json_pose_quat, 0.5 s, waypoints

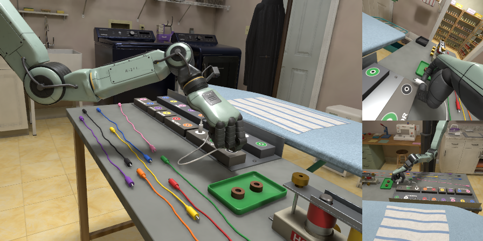R 185 -691 51, 11 -22 -97, -70 -71 8, 0, tips 22 42 128, 25 67 131, 8 54 75, -13 52 67. Base. Camera -463 -716 329, 93 22 -31, 25 -97 6
{"arm": {"position": [0.185, -0.691, 0.051], "rotation": [0.081, 0.920, -0.372, 0.091], "gripper": 0.000, "thumb": [0.022, 0.042, 0.128], "index": [0.025, 0.067, 0.131], "middle": [0.008, 0.054, 0.075], "ring": [-0.013, 0.052, 0.067]}, "base": [0.000, 0.000, 0.000]}

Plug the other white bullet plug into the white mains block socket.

{"arm": {"position": [0.229, -0.701, 0.064], "rotation": [0.065, 0.997, -0.029, 0.015], "thumb": [0.025, 0.059, 0.119], "index": [0.028, 0.051, 0.121]}}
